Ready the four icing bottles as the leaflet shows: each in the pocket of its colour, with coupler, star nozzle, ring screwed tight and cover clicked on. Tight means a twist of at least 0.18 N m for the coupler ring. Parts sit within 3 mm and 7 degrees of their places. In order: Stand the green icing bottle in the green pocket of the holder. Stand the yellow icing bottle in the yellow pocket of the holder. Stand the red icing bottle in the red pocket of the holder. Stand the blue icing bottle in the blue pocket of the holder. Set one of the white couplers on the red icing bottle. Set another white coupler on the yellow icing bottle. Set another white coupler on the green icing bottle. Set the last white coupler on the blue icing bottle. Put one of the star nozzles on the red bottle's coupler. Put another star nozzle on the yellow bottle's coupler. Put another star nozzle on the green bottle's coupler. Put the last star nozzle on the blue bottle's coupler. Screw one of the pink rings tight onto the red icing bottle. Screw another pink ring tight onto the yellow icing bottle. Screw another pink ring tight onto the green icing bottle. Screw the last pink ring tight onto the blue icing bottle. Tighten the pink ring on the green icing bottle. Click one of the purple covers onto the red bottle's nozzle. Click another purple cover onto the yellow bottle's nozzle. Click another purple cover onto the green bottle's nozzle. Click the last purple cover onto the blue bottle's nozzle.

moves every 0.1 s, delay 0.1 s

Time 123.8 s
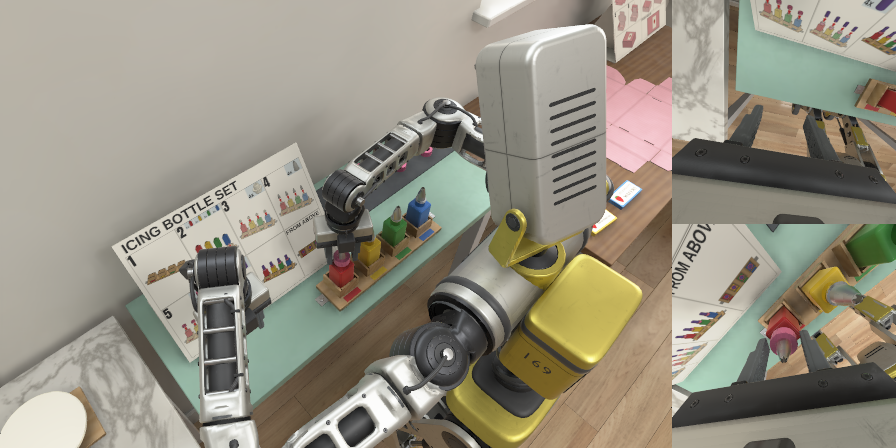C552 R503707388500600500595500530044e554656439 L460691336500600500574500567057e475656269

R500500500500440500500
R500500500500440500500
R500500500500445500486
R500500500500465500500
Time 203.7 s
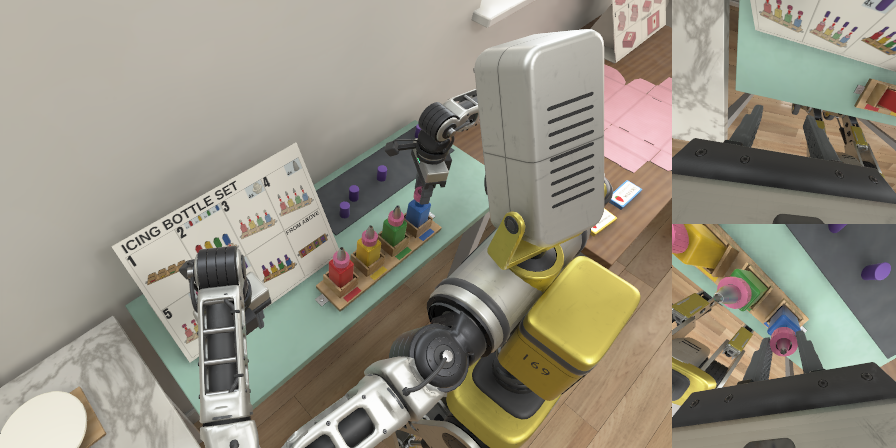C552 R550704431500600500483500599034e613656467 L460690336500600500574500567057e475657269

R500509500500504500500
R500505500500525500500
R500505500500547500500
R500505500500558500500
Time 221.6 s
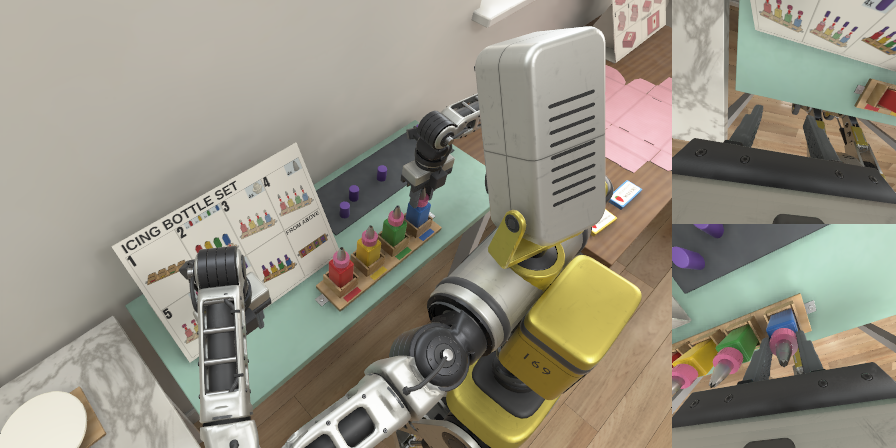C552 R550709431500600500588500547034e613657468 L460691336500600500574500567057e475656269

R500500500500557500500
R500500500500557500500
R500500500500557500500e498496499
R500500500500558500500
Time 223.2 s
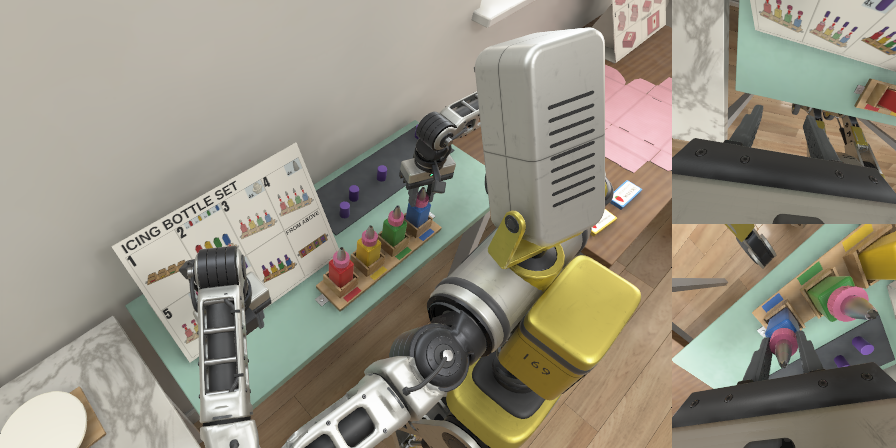C552 R550709431500600500403500477034e613653467 L460691336500600500574500567057e475657269

R500500500500545500500
R500500500500535500500
R500501500500526500500
R500501500500519500500
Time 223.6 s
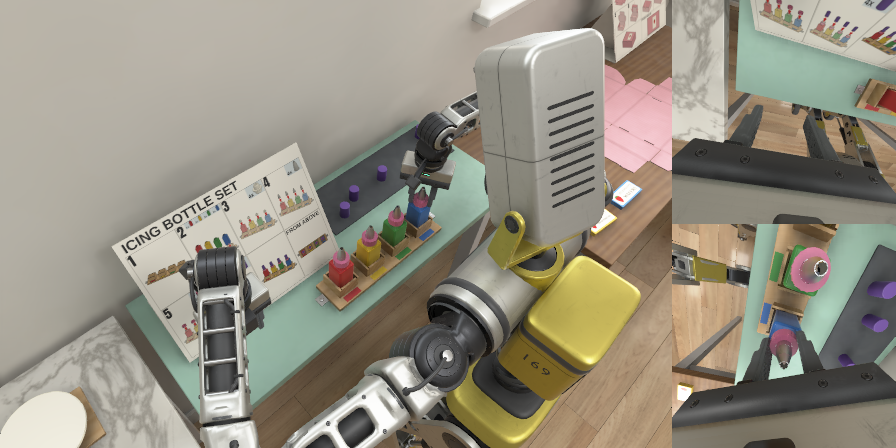C552 R550709431500600500406500535034e613652467 L460691336500600500574500567057e475657269

R500500500500513500500
R500500500500508500500
R500500500500505500500
hold
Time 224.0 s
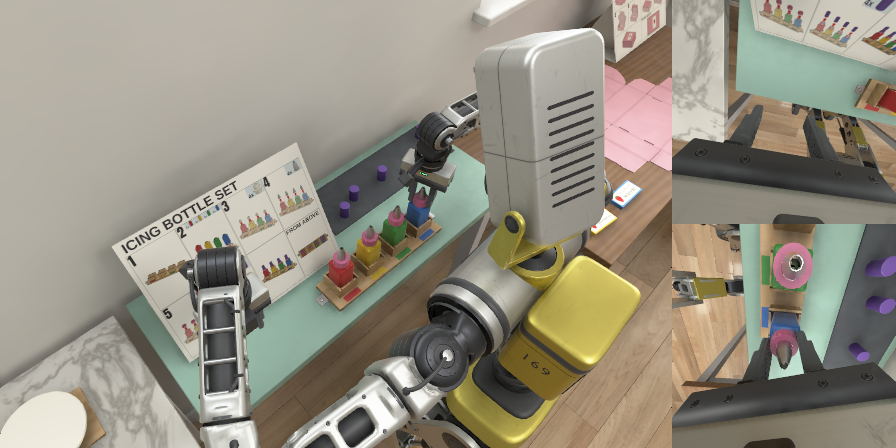C552 R550709431500600500413500550035e613652467 L460691336500600500574500567057e475657269

hold
R500500500500507500490
R500500500500512500500
R500500500500512500500
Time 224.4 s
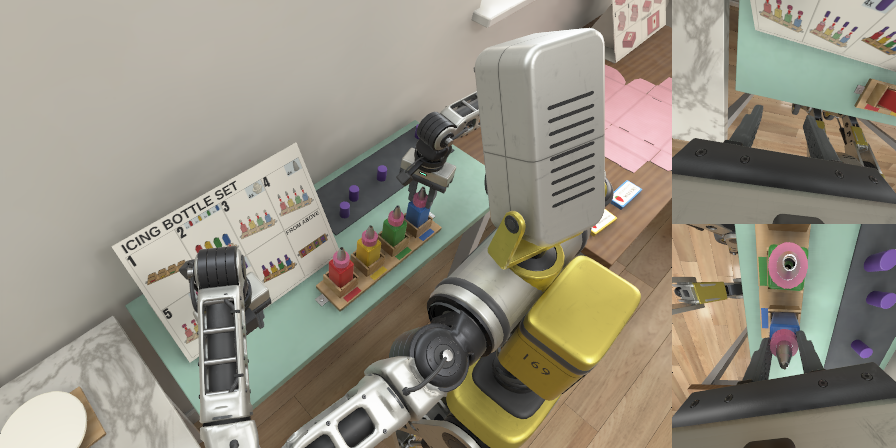C552 R550709431500600500417500556034e613652467 L460691336500600500574500567057e475657269

R500500500500509500500
R500500501500506500500
R500500501500505500500
hold
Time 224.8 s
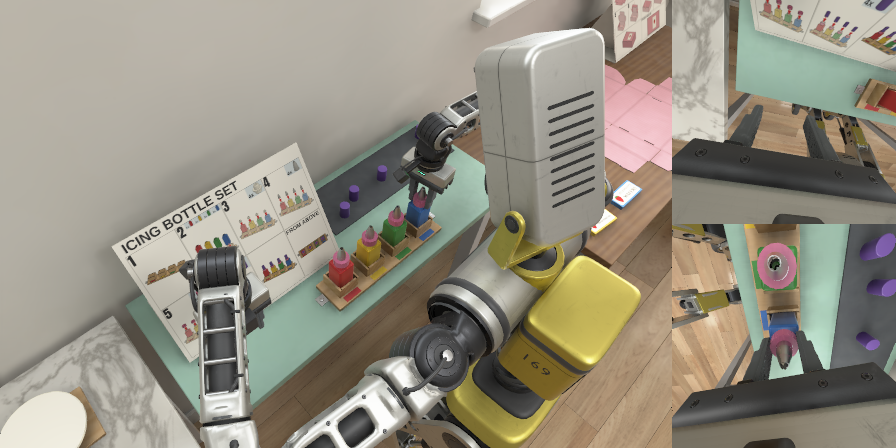C552 R550709431500600500423500563034e613652467 L460691336500600500574500567057e475657269

hold
R500500500500502500513
hold
hold
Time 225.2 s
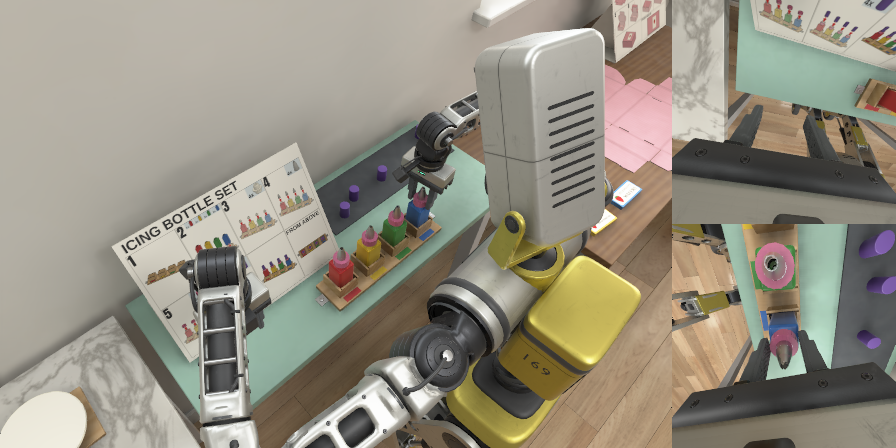C552 R550709431500600500424500565047e613652467 L460691336500600500574500567057e475657269

hold
R500499500
R500491500
R500481500500499500500
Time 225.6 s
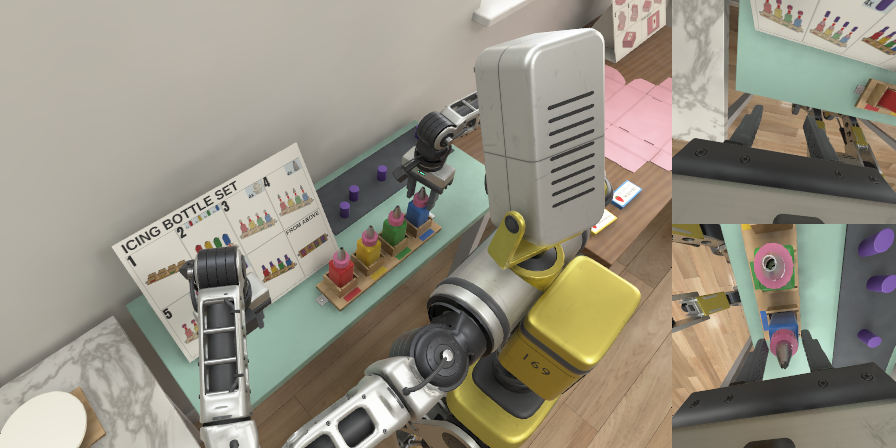C552 R550709431500600500425500566047e613652467 L460691336500600500574500567057e475657269

R498472498500495500500e497484497
R494468494500488500500
R485475486500471500500
R477486480500454499503
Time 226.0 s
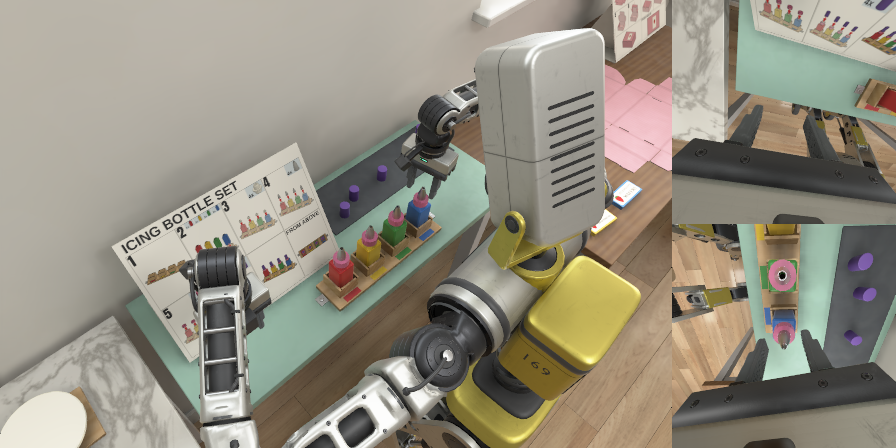C552 R548697429499600500416499554047e612646466 L460691336500600500574500567057e475657269

R473494476500446499500
R473497476500447500500
R479504481500460501500
R486510487500476501500
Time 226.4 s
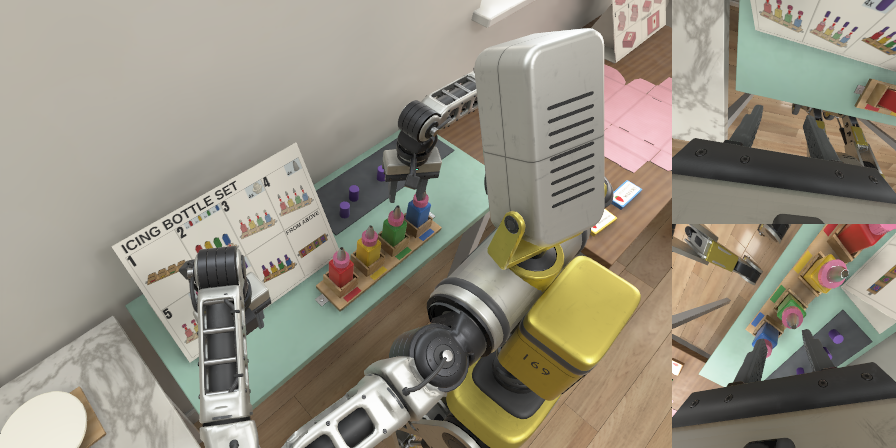C552 R537694419500600500402500482050e595645464 L460691336499600500574500567057e475657269

R493509493499489500500
hold
hold
hold
R500509501 Le501495499
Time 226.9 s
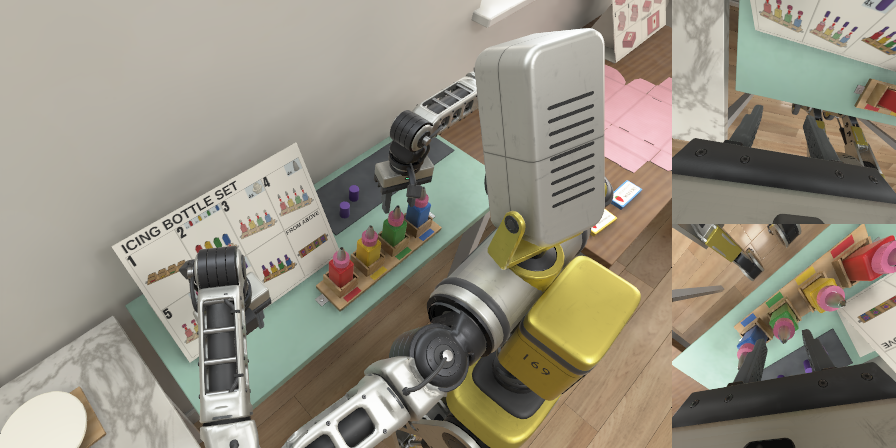C552 R535697416500600500406500467050e590647463 L460691336499600500574500567057e475657269

R499518501
R500523501
R500522500
R500517500
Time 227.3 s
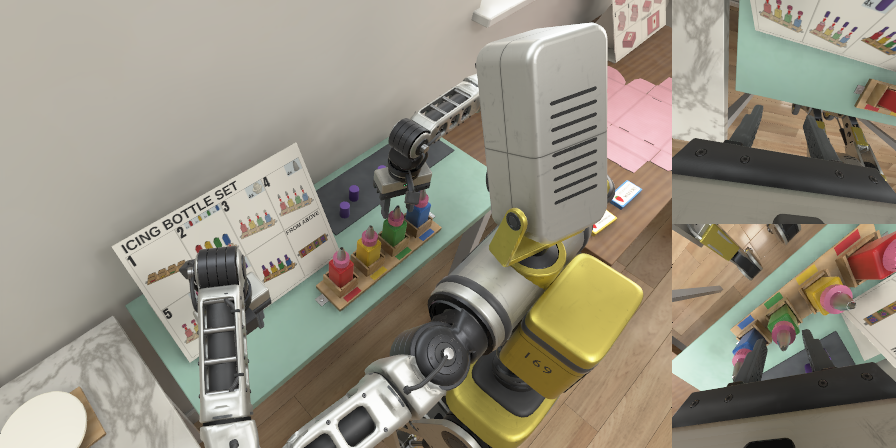C552 R535703417500600500405500467050e590650463 L460691336499600500574500567057e475656268

R500512500
R500506500
R500502500
hold
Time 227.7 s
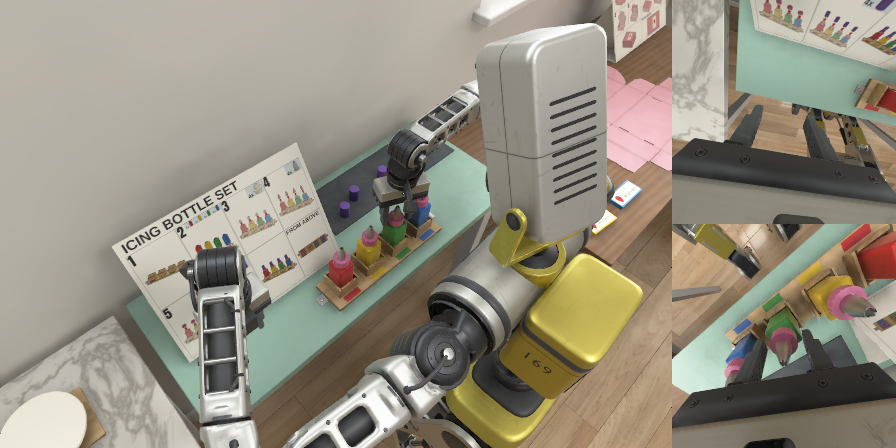C552 R535709417500600500405500468050e590653464 L460691336500600500574500567057e475656268

R500500500500500500479
hold
hold
hold
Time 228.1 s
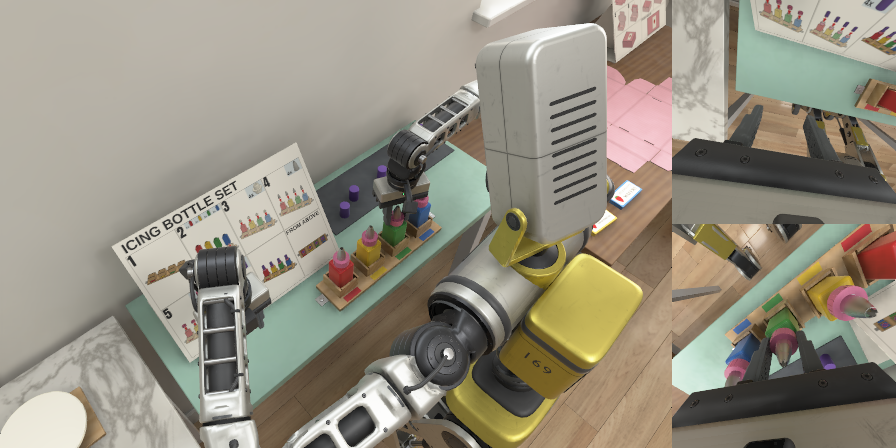C552 R535709417500600500405500468035e590653464 L460691336500600500574500567057e475656269

hold
R500500500500505500500
R500500500500511500490
R500500500500515500500
R500500500501515500500
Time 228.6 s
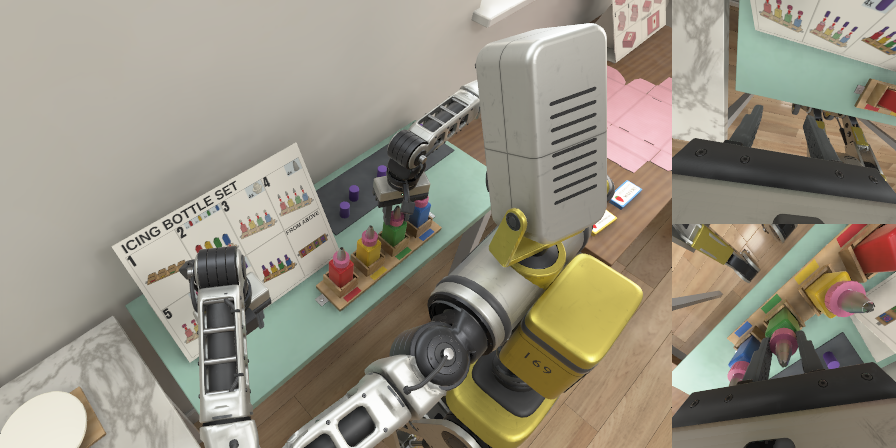C552 R535709417500600500403500477034e590653464 L460691336500600500574500567057e475656269

R500500500501512500500
R500500500500510500500
R500500501500507500500
R500500501500505500500
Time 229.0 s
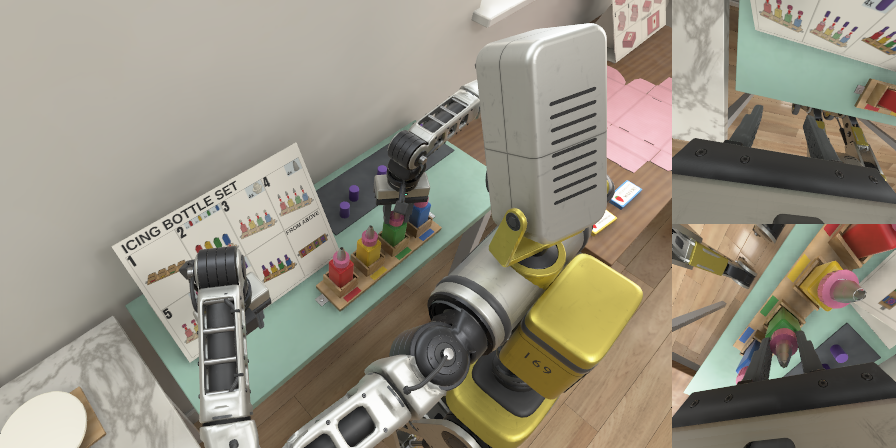C552 R535709417500600500400500491034e589652464 L460691336500600500574500567057e475656269

hold
hold
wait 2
R500500500500502500513
hold
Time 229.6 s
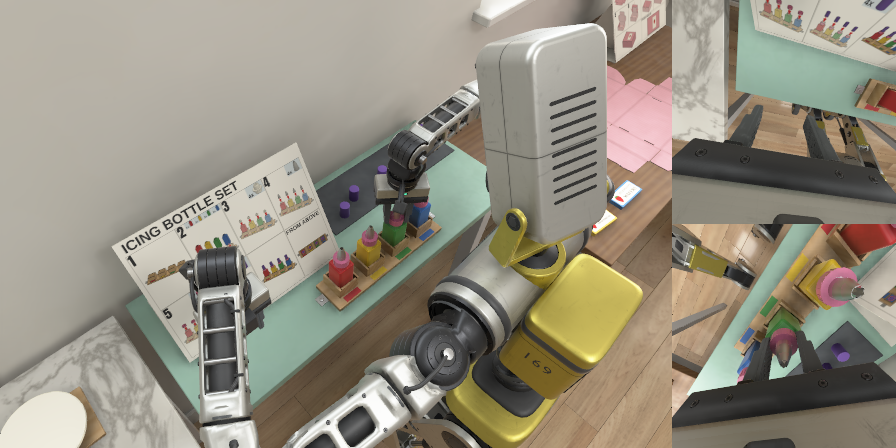C552 R535709417500600500400500493034e590652464 L460691336500600500574500567057e475656269

hold
R500500500
R500495500
R500487500
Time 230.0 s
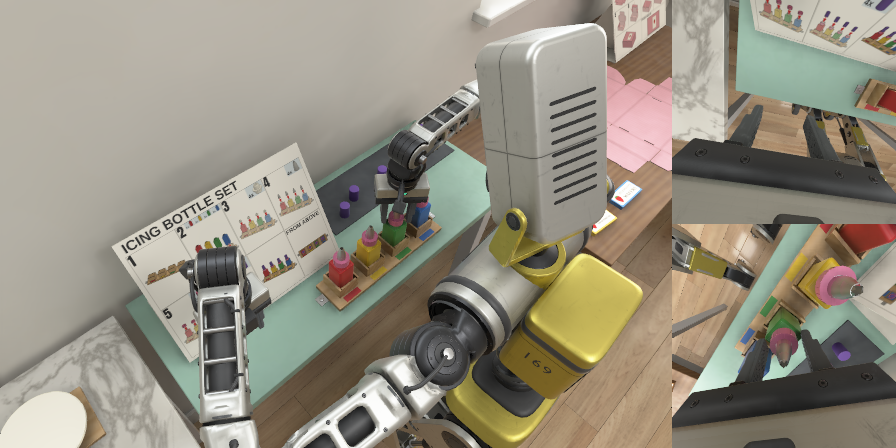C552 R535709417500600500400500494047e590652464 L460691336500600500574500567057e475656269

R499479501500499500500
R498473504500497500500
R496479510500485500500
R494493517500465500500
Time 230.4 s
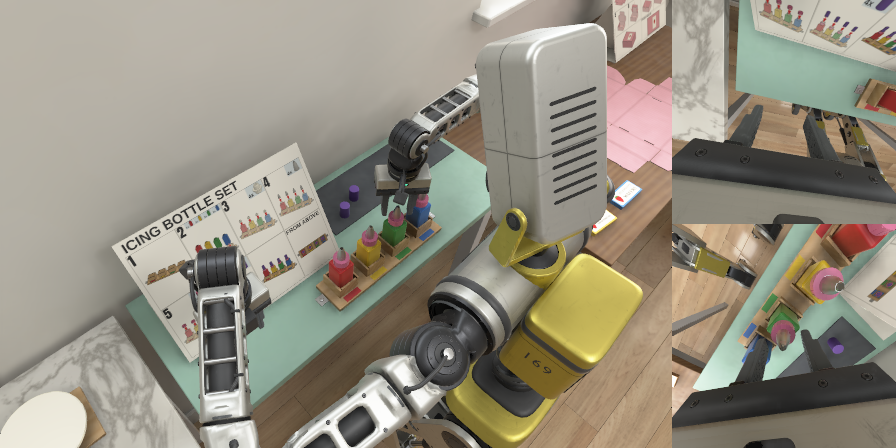C552 R534701418500600500400500493047e590649463 L460691336500600500574500567057e475656269

R492505520500451500500
R492510521500446500500
R491512520500445500497e504507502
R490512519500445500500
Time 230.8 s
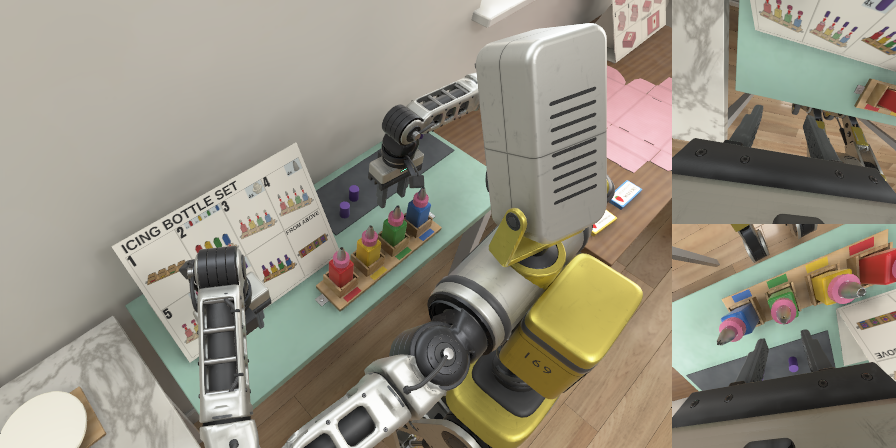C552 R531701425500600500424500434047e592651464 L460691336500600500574500567057e475656269

R489512518501445500500
R488513517501445500500
R486513515500445500500
R484513513500445500500
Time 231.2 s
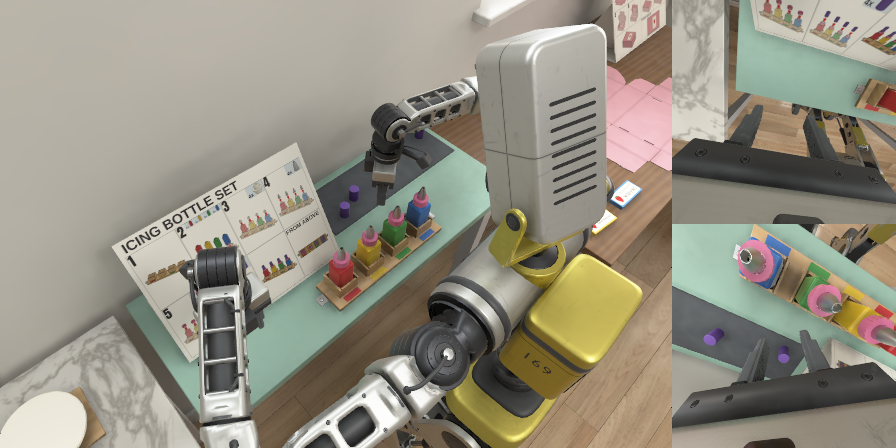C552 R526706433500600500496500400044e591655464 L460690336500600500574500567057e475656269

R482513511500446500500
R480513509500446500500
R480512507500445500497
R480512505500445501500
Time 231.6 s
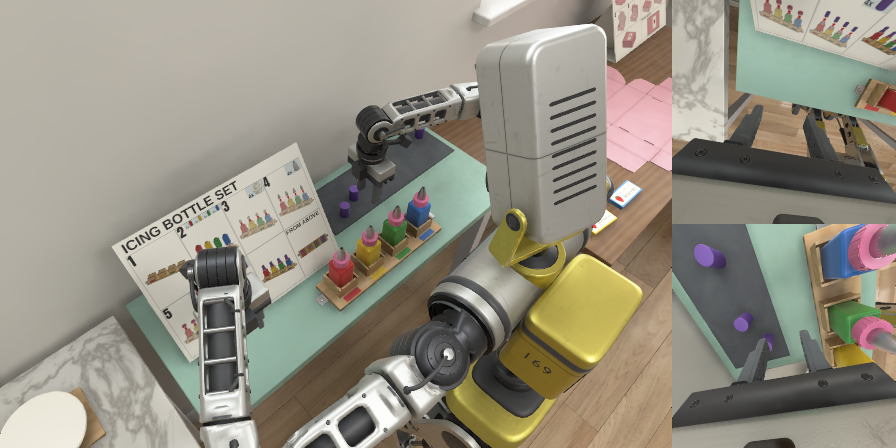C552 R519712438500600500570500428044e586659463 L460690336499600500574500567057e475656269

R480513504500445501500
R480513505500445500500
R482515504500457500500
R486517503500477500500
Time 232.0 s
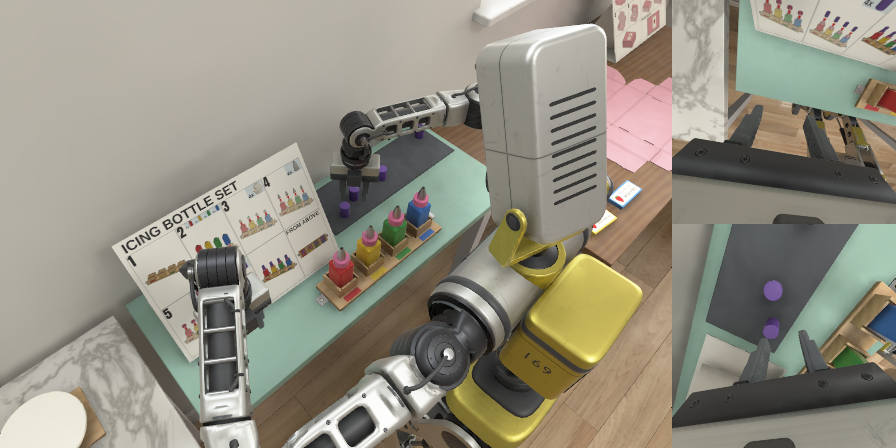C552 R510717440500600500600500502041e579661460 L460690336499600500574500567057e475656269

R491514502
hold
hold
R500500500
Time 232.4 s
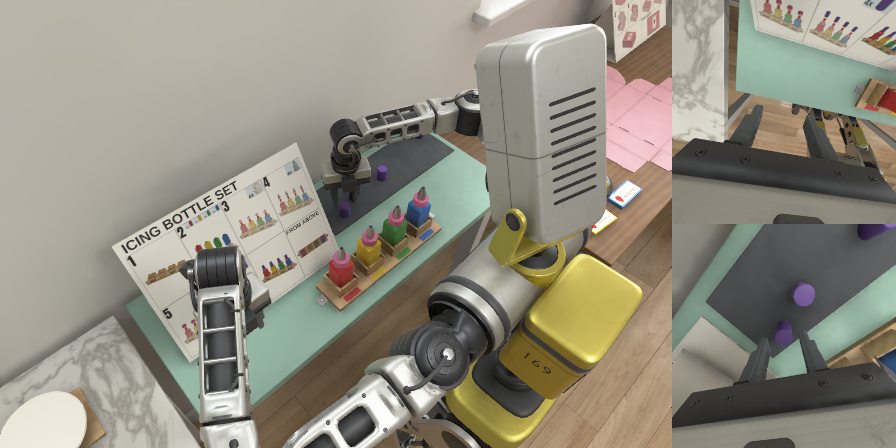C552 R506723441500600500597500522041e576664458 L460691336500600500574500567057e475656269

hold
R500504500
R500509500
R500514500
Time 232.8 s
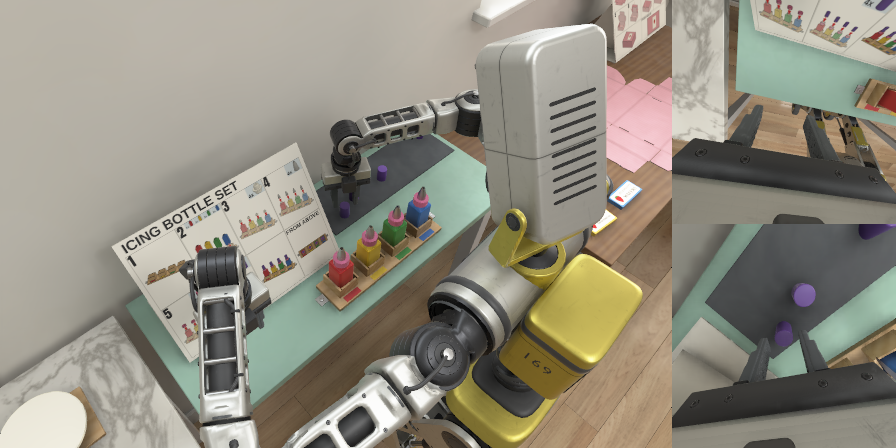C552 R506724441500600500598500522041e576664458 L460691336500600500574500567057e475656269

R500515500
R500514500
R500511500
R500507500
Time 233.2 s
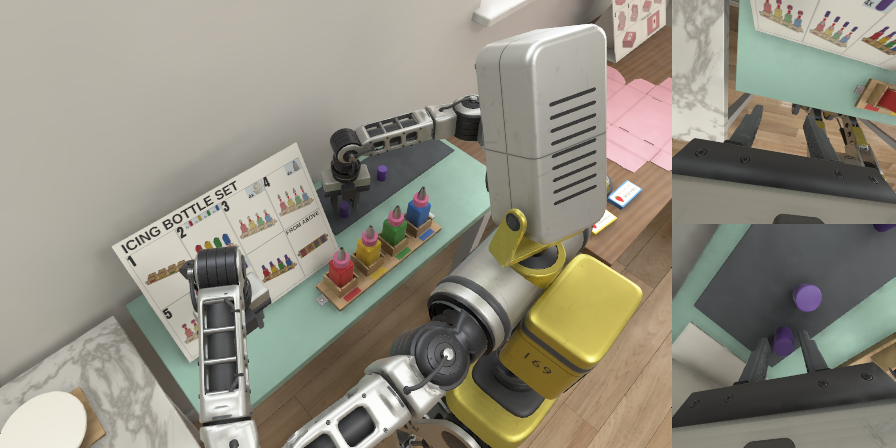C552 R506730441500600500598500522041e576667457 L460691336500600500574500567057e475656269

hold
hold
R500500500500499500460
hold
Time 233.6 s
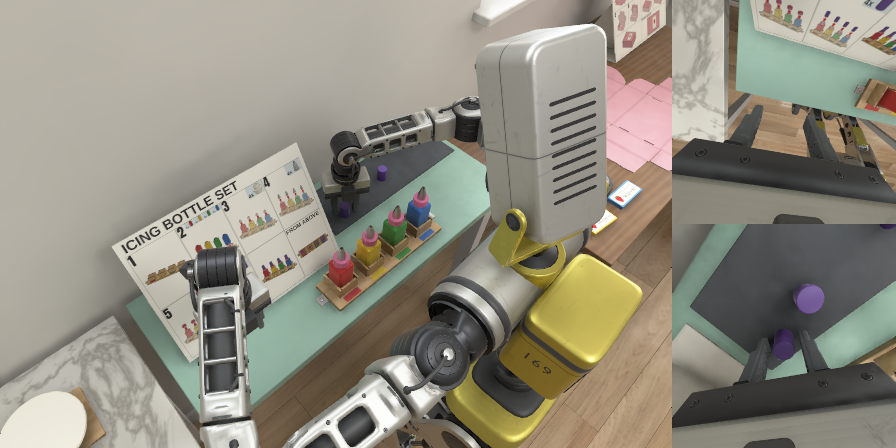C552 R506731441500600500597500522041e576668457 L460691336500600500574500567057e475656269

hold
hold
R500498500
R500491500
R500482498
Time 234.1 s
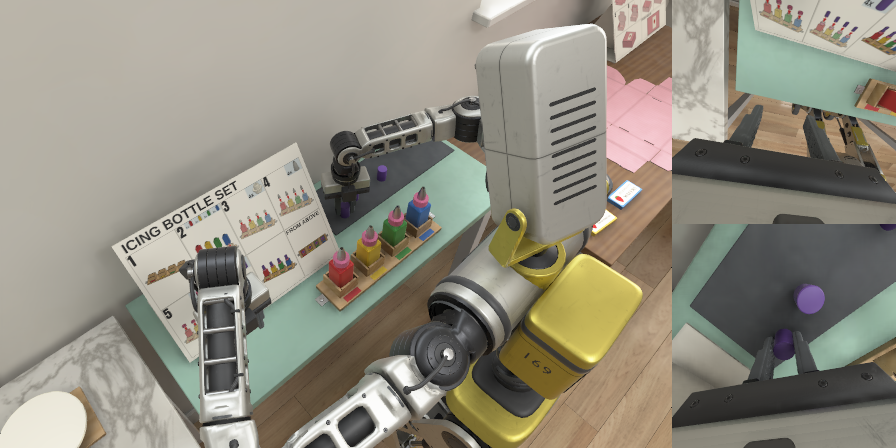C552 R506731441500600500597500523025e576668457 L460691336500600500574500567057e475656269

R499472493e500484501
R499464486500499500500e498479500
R498462475500498500500
R498465466500497500500
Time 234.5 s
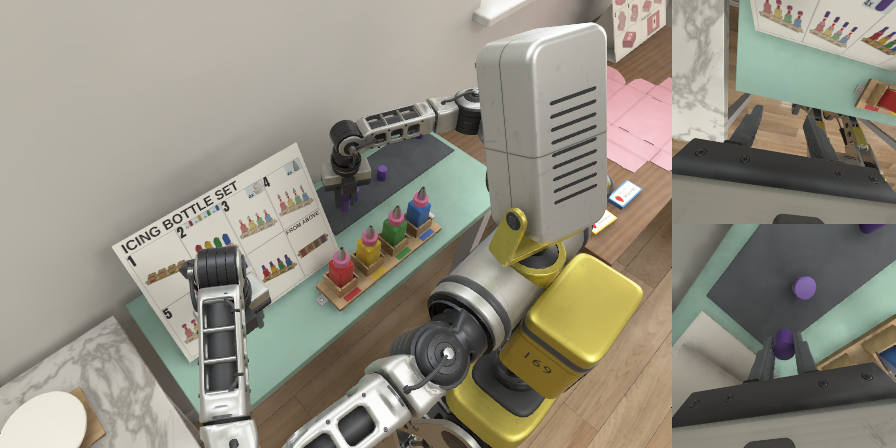C552 R505720438500600500597500523025e575662457 L460690336499600500574500567057e475656269

R498469460500496500500
R498472457500496500500
R497474456500497500500
R497474456500497500500
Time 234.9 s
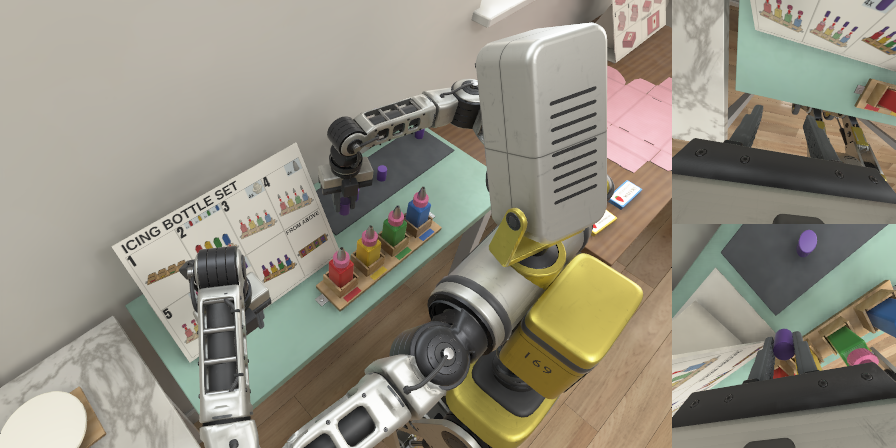C552 R505706422499600500596500529025e570655454 L460691336500600500574500567057e475656268

R498474456500497499500
R498475456500496500500
R497478456499496500500
R497482459499497500500
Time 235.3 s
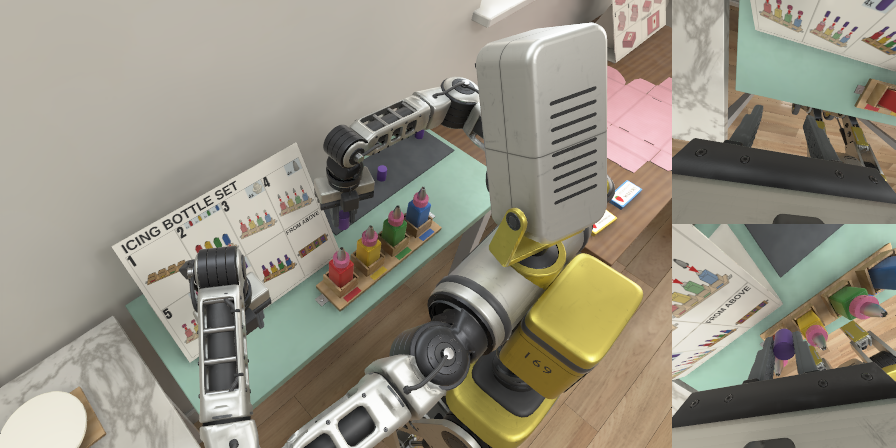C552 R504694403500600501594500533025e561648446 L460691336500600500574500567057e475656269

R498495469
R499506481
R500507492
R500503498
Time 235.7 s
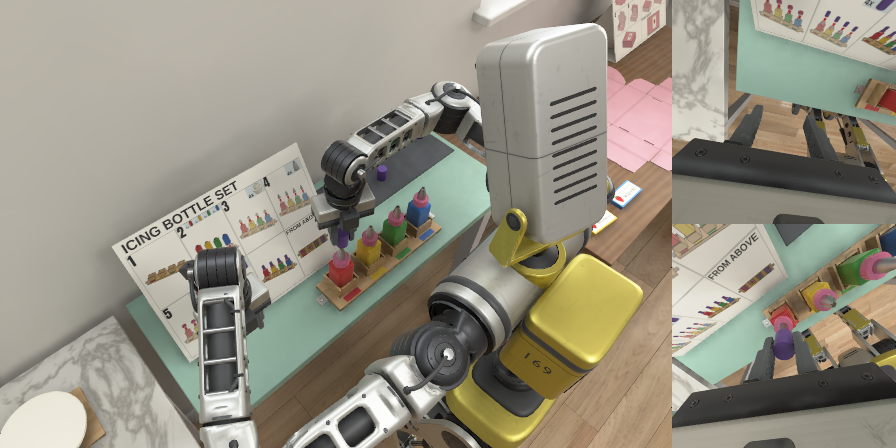C552 R503691389500600500593500536025e555646439 L460691336500600500574500567057e475656268

hold
hold
R499508500
R499516500
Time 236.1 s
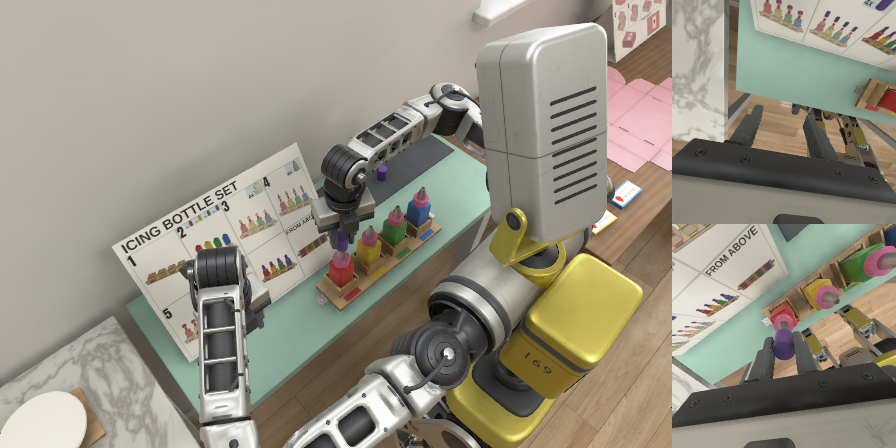C552 R503692388500600500593500536025e555647438 L460691336500600500574500567057e475656268

R500519500
R500517500
R500514500
R500511500
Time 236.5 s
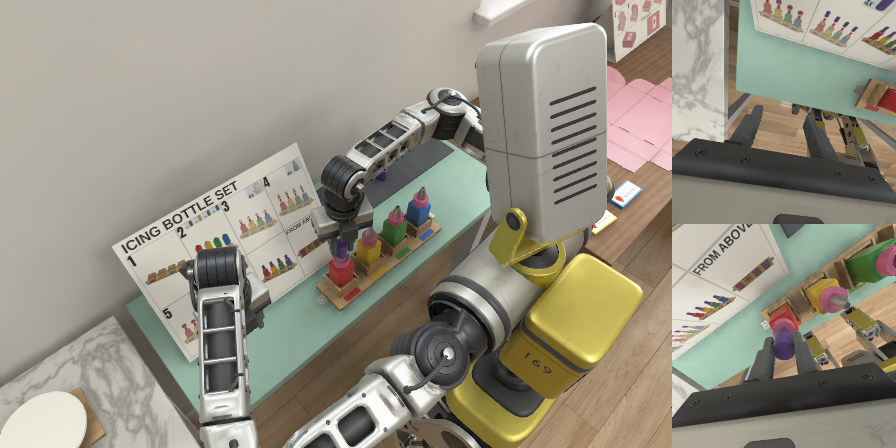C552 R503699388500600500593500536025e554650439 L460691336500600500574500567057e475656268

R500510500
R500509501
R500510501
hold
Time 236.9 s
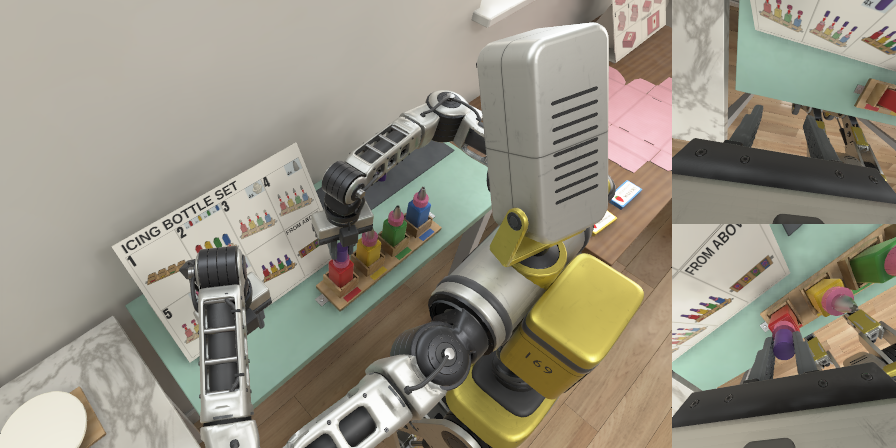C552 R503702388499600500593501536025e554652439 L460690336499600500574500567057e475655268

hold
R500506500500499499513
R500501500
R499489500500500500500
R500478501
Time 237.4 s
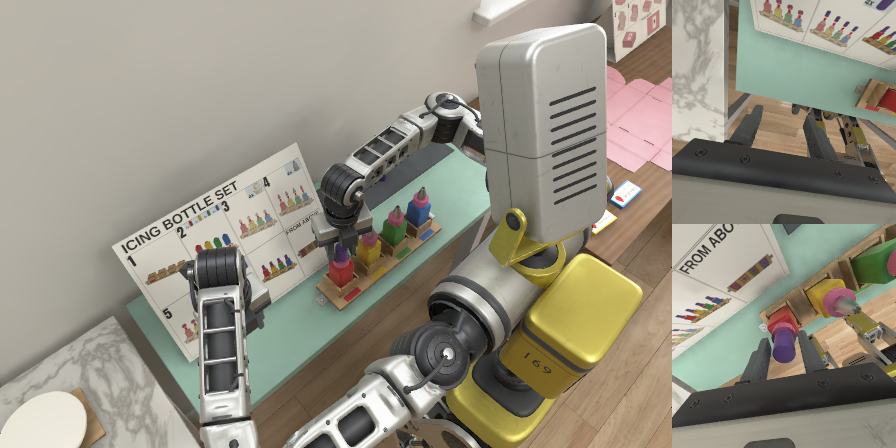C552 R503703388500600500593500536038e554652439 L460691336500600500574500567057e475656268

R501470507
R502466516
R505480531
R507499544
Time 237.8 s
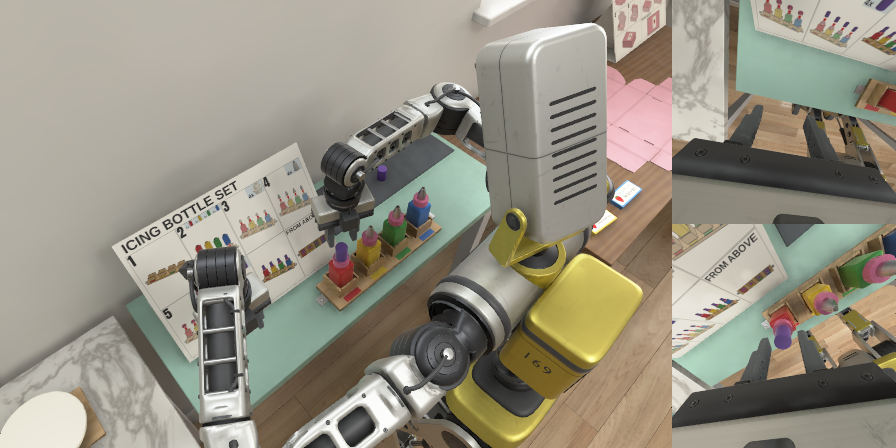C552 R503691392500600500593500536038e556646440 L460691336500600500574500567057e475656268

R507515549
R507522548
R507525547
R507525546500500500503
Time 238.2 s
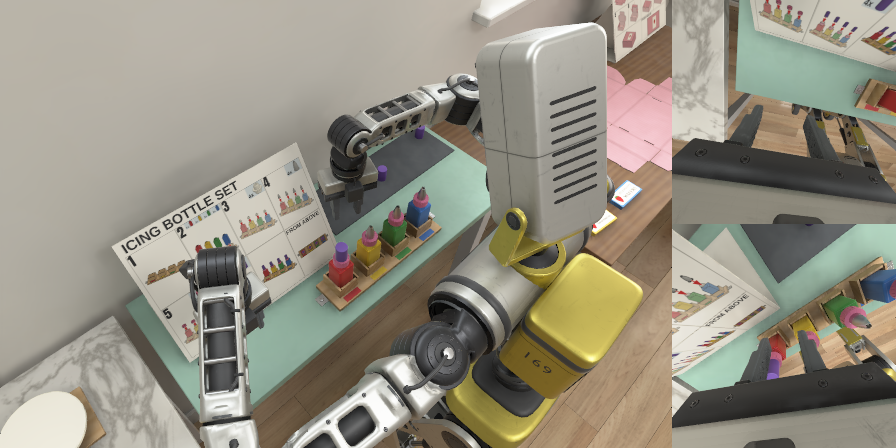C552 R506695411500600500593500536038e566650451 L460691336500600500574500567057e475656268

R507525546
R506525547
R506525547
R506525546
